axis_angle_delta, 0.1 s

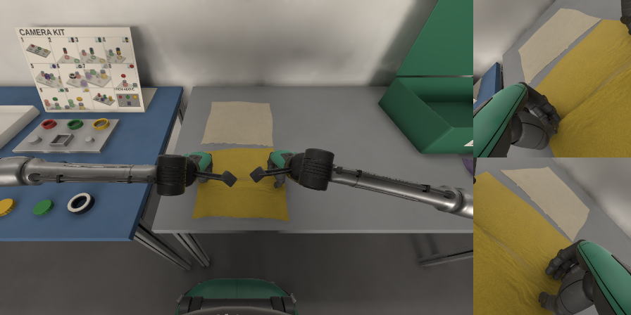R 436 -114 16, 2 1 -100, 99 13 2, 27, tips 15 24 124, 21 66 125, 4 66 125, -12 67 122, -27 68 109. L 433 91 14, 5 1 -100, -99 12 -5, 0, tips 15 -49 120, 20 -56 124, 4 -55 124, -12 -53 122, -28 -55 109. Base. Head 0 43. Camera 142 0 476, 63 0 -78, 0 -100 0

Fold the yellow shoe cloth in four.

right position: 0.0 0.0 -0.2; rotation: -0.15 -0.81 0.57 0.1; gripper: 3.7; thumb: 0.0 -0.7 0.0; index: 0.0 0.5 0.0; middle: 0.0 0.5 0.0; ring: 0.0 0.5 0.0; little: 0.0 0.5 0.0
left position: 0.0 0.0 -0.1; rotation: 0.61 0.78 0.12 0.1; thumb: 0.2 -0.7 -0.3; index: 0.0 0.8 -0.3; middle: 0.0 0.2 -0.1; ring: 0.0 0.0 0.0; little: 0.0 0.0 0.0
head: 0.1 0.0
